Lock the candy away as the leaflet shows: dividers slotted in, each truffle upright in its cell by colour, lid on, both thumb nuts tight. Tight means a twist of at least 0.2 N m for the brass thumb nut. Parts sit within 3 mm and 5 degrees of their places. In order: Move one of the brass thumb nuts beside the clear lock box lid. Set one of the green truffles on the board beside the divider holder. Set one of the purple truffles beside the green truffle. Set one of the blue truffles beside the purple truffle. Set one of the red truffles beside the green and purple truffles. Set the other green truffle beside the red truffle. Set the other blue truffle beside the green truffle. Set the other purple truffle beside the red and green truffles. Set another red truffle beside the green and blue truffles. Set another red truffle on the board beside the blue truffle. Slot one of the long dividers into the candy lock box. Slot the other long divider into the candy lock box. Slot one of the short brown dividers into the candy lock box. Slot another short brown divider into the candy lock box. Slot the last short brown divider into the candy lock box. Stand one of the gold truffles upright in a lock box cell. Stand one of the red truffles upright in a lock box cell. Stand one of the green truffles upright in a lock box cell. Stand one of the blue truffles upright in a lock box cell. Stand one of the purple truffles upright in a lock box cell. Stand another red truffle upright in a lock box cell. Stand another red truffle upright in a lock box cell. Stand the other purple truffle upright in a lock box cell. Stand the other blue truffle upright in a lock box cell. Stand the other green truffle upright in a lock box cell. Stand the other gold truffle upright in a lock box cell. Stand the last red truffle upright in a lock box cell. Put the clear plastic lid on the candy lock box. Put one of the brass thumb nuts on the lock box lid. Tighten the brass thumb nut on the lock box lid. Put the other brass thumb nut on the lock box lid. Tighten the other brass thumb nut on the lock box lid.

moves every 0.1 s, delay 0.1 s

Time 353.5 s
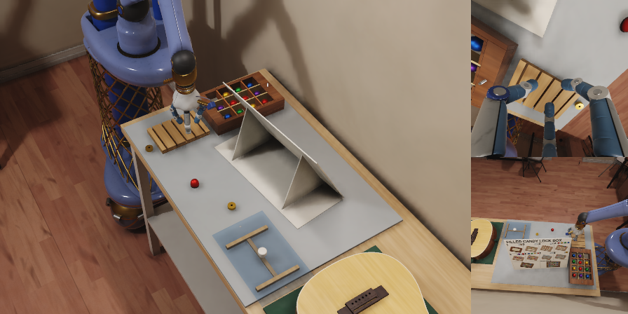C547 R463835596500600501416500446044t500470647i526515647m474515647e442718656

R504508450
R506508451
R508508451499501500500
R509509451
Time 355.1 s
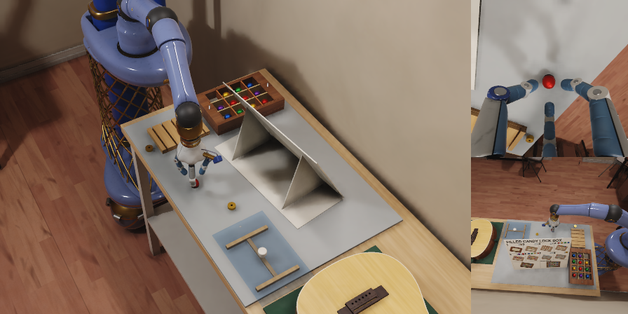C547 R469848551500600500415500447038t500473647i524514647m477513647e446757625

R501515500t500505500i496498500m505497500
R501508500t500505500i496498500m505497500
Rt500505500i496498500m505497500
Rt500505500i496498500m505497500
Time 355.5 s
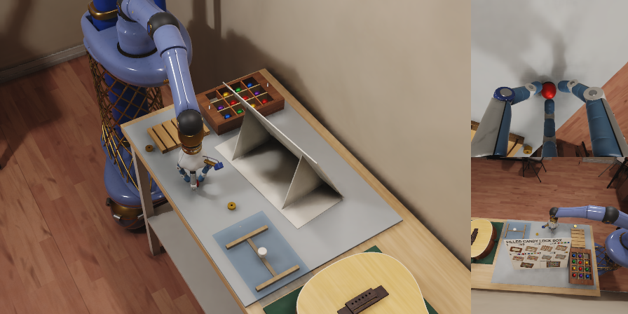C547 R469852551500600500415500447027t500479647i520511647m482510647e447760624

Rt500505500i496498500m505497500
Rt500500499i496497500m501499500
R499500500500501500500t500499499i496497500
Ri495497500
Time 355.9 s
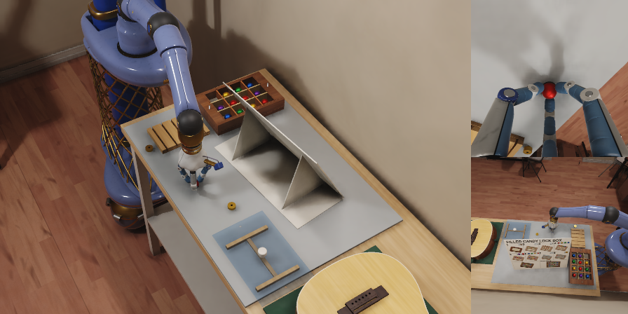C547 R469852551500600500415500447023t500480647i517509647m483510648e447760624

Rt500505499i497499498m506496497
Rt500509497i493497496m511494495
Rt500510497m512494495
R500498501t500507497m510494495
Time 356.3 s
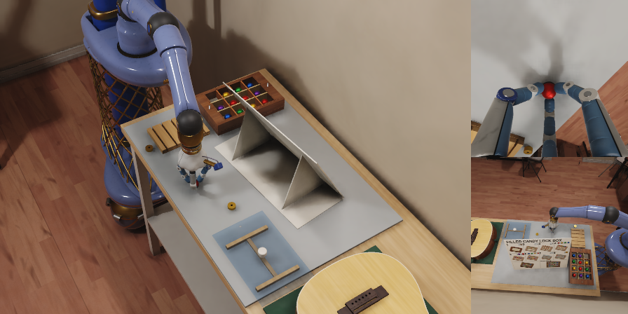C547 R469852551500600500415500447020t500482646i515509646m484509647e447759624

R500486502t500505498i494497497m507495496
R499475506500499500500i495497498m506495497
R494475522500498500500t500504499i496498498
R490481539500498500500m505495498
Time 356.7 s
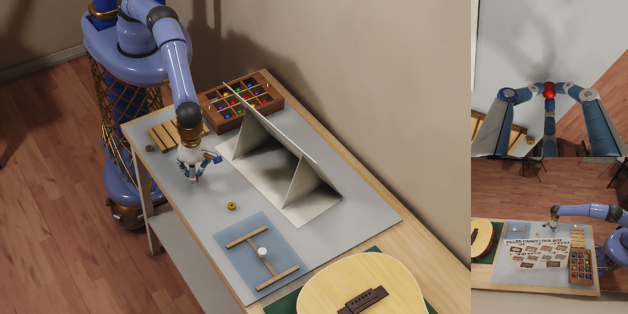C547 R468844555500600500416500446020t500482646i516509646m485510647e446750628

R488486548500498500500t500504499
R488490550501498500500
R488491551501498500500m506496497
R487492551501498500500
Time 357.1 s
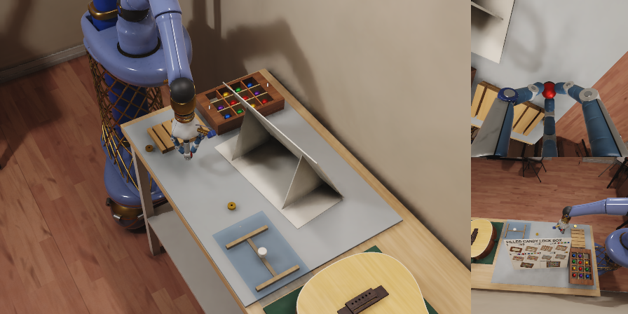C547 R463840574500600499417500444021t500481647i515509646m484509647e445733639

R488492551501497501500
R489492550501497501500
R493492551
R497493551501498500500m505496497
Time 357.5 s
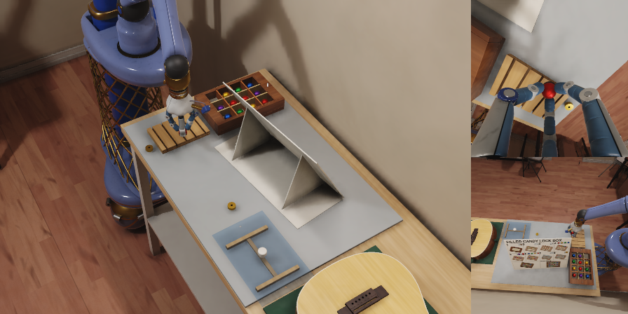C547 R457835599500600498420499441021t500481647i516509646m484509647e439716657

R503494551502497500500
R510495550502497501500
R519496547501497501500
R527497544501497500500
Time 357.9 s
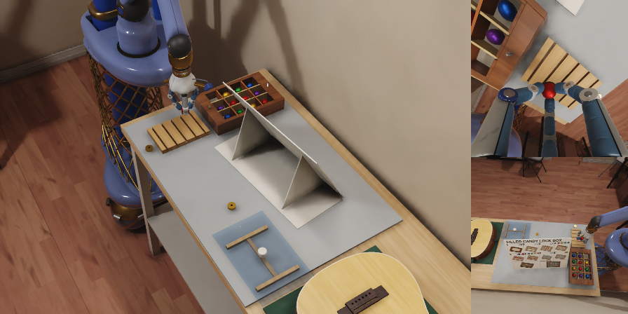C547 R462833621500600499422499437021t500481647i516509646m484509647e436709670

R532499539501498500500
R536501535501498500500
R536504532501498500500
R532507528501498500500
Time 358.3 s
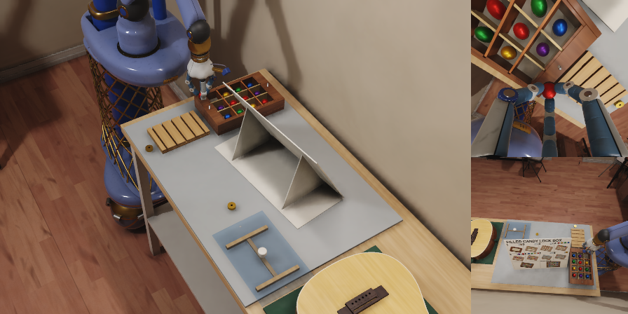C547 R477834637500600499424499434021t500481647i516509646m484509647e440709677

R521510518
R510511509500499500500
R504507503
R501502501
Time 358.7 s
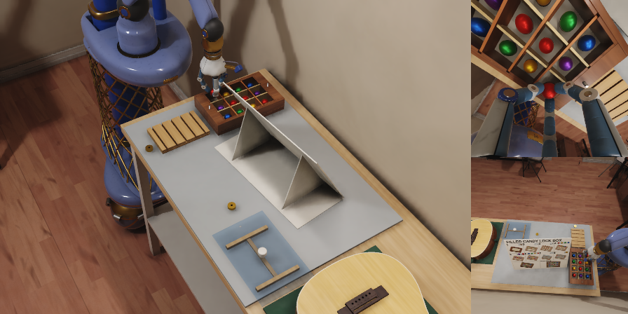C547 R483838643499600499426499433021t500481647i516509646m484509647e445711677

hold
R499500500500500499500
hold
hold
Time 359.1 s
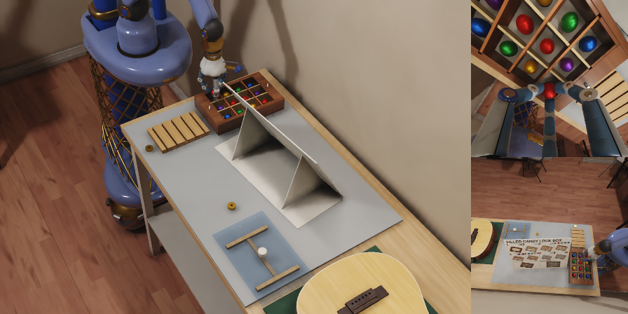C547 R483838643500600499426500433021t500481647i516509646m484509647e445711677

hold
R499506498
R498511497
R499509498
hold
